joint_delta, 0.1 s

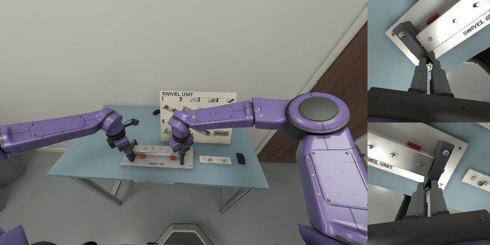R joints 116 11 62 98 93 79 24, 441 15 961, 0 0 -100, 48 -88 0, 12. L joints 132 60 41 116 79 85 -29, 450 278 962, 0 0 -100, -77 -64 0, 12. Torso joints 762. Base. Camera 131 0 1480, 71 1 -71, 1 -100 0

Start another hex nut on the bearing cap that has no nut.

R502503497502500496864488 L510492485499512488152488 B500500500
